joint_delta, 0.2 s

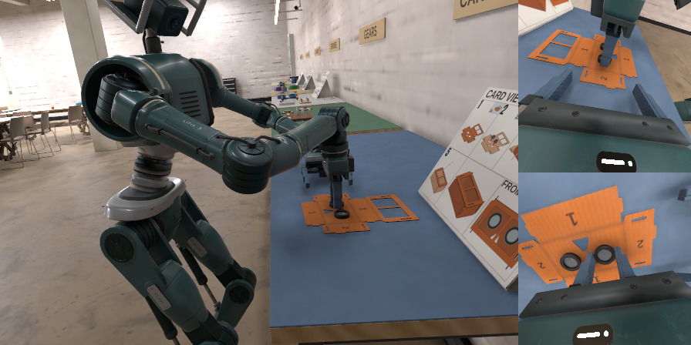R joints 64 19 -70 86 -116 97 -127, 483 -59 17, 1 0 -100, -13 99 0, 36. L joints 51 46 -76 94 -44 35 -84, 466 47 32, 13 -93 -34, -99 -13 0, 110. Torso joints 394. Base. Camera 459 -893 357, -19 94 -29, 98 17 -9

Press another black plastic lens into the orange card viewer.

R496524528519530487488464 L500500499500500499500500
